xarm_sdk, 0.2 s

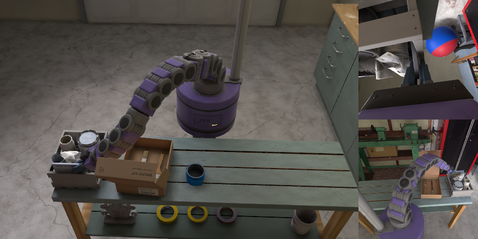R 536 -587 134, -1 -79 -61, 100 -1 0, 12. Base. Camera 1392 -115 1288, -71 -2 -70, -3 100 0
arm.set_servo_cartesian([535.7, -587.4, 133.6, 179.9, 52.1, 89.5])
arm.set_gripper_position(110)
base.move(0.0, 0.0, 0.0)

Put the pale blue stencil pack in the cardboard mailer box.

arm.set_servo_cartesian([536.1, -587.7, 146.5, 180.0, 52.1, 89.5])
arm.set_gripper_position(85)
base.move(0.0, -0.2, 0.0)
